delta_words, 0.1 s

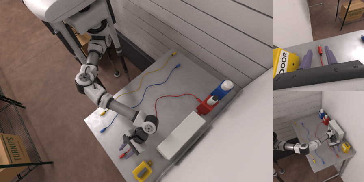R -132 743 8, -60 62 -50, -64 -1 76, 40. Base. Camera 803, -9 90 42, 100 10 0

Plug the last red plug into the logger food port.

R left 3 down 6 near 2 tipaway 0 B500500500
